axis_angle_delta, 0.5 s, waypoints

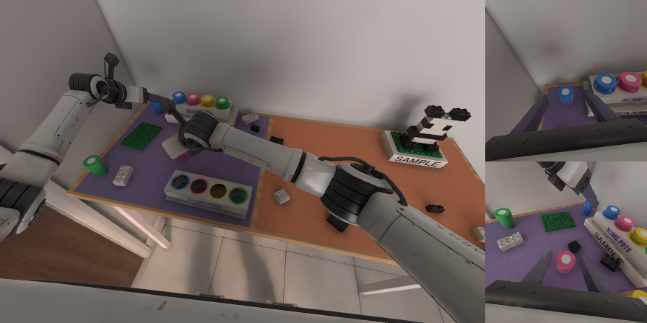R 544 258 55, 45 54 -71, 77 -63 1, 68. L 742 422 85, 77 -1 -64, -2 -100 0, 90. Base. Camera 145 7 502, 62 6 -78, 10 -100 0

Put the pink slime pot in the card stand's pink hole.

right position: 0.0 0.0 0.7; gripper: 4.0
base: 0.0 0.0 0.0
